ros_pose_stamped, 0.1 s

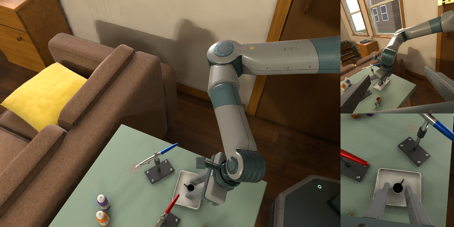R 621 -312 24, 33 -35 -88, -72 -69 0, 37. L 536 36 312, -16 -95 -28, -99 17 -2, 128. Camera 798 -36 841, -25 -55 -80, -88 47 -5
right_pose: {position: {x: 0.6210, y: -0.3122, z: 0.0243}, orientation: {x: 0.892, y: -0.378, z: 0.228, w: 0.098}}
right_gripper: {position: 0.0368}
left_pose: {position: {x: 0.5358, y: 0.0363, z: 0.3124}, orientation: {x: 0.512, y: -0.615, z: 0.392, w: 0.454}}
left_gripper: {position: 0.1280}

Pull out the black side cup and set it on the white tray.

right_pose: {position: {x: 0.6189, y: -0.3098, z: 0.0373}, orientation: {x: 0.892, y: -0.379, z: 0.228, w: 0.098}}
left_pose: {position: {x: 0.5357, y: 0.0362, z: 0.3124}, orientation: {x: 0.512, y: -0.615, z: 0.392, w: 0.454}}
